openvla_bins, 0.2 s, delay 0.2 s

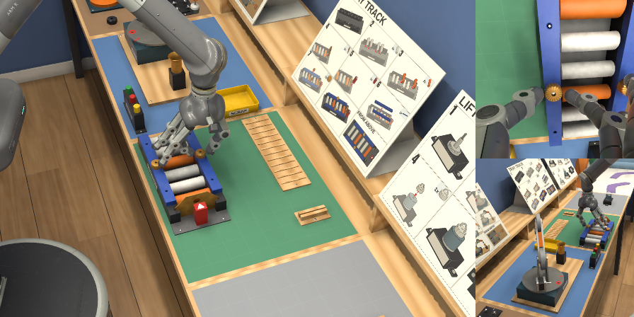R -97 -27 1729, -8 74 66, -96 12 -25, 29, tips 0 -28 177, 30 102 173, 0 24 178, -30 107 171. Base. Camera 1238, 1 -73 -68

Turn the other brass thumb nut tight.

128 128 128 129 67 71 53 128 128 128 128 132 125 128 128 128 128 128 128 128 128 128
